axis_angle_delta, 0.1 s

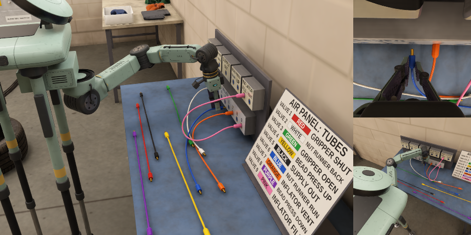R 789 -40 75, 19 0 -98, 1 -100 0, 14. Base. Camera 385 -1384 800, 14 86 -49, 98 -19 -4

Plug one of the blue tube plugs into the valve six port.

position: 0.2 0.0 0.0; rotation: 0.31 0.69 0.66 0.1; gripper: 0.0
base: 0.0 0.0 0.0
